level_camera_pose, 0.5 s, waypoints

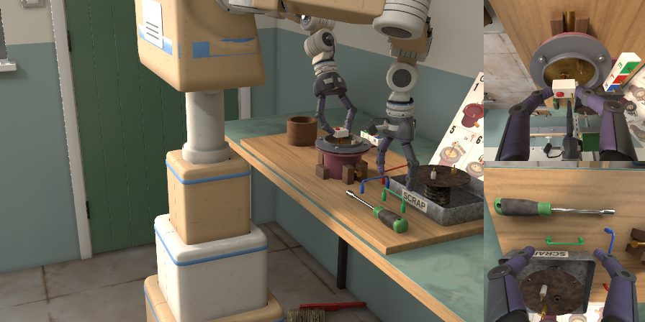R 347 497 1268, 0 100 -1, -35 1 94, 97, tips 0 -57 146, 0 56 147. L 249 445 1483, 18 87 -46, 93 1 37, 31, tips 0 24 146, 0 -23 146. Base. Camera 591, 0 34 94, 100 1 0
R587624567500600499465501594097t500500500i500500500 L562611621518587454593501537031t500500500i500500500 B500500500

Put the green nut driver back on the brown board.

L562616621518587454593500538016t500488496i500516494
